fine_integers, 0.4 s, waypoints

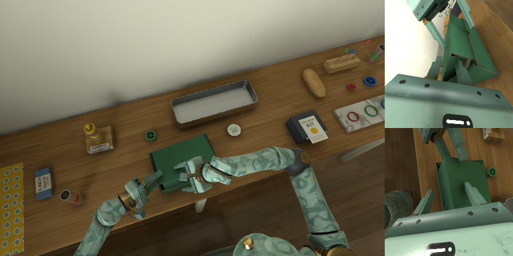R 499 147 120, 22 56 -80, 93 14 35, 74. L 519 225 118, 45 -87 -19, -33 3 -94, 36. Base. Camera 291 159 962, 42 -10 -90, -23 -97 0
49874,14705,12010,-17290,-22278,-9048,7440,51943,22465,11773,-8622,21628,-19155,3580,0,0,0

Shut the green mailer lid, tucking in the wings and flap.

49839,14684,11818,-17300,-22268,-8992,7422,51661,24456,11819,-8654,21632,-19168,3581,7,0,0
